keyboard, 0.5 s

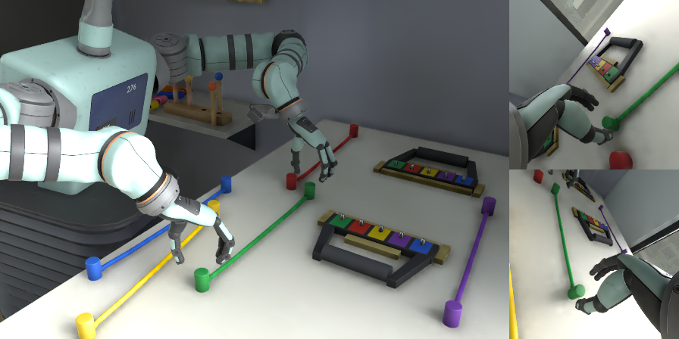R -86 455 649, 0 100 0, 99 0 11, 47, tips 13 9 105, 20 70 105, 5 69 105. L 113 456 947, 0 100 0, -83 0 55, 47, tips 13 -9 105, 20 -70 105, 5 -69 105. Base. Camera 516, 0 43 90, 100 0 0

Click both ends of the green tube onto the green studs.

R> d1 f24 x18 thumb 0 11 0 index 0 -10 0 middle 0 -11 0 L> d1 f24 x18 thumb 0 -11 0 index 0 10 0 middle 0 10 0
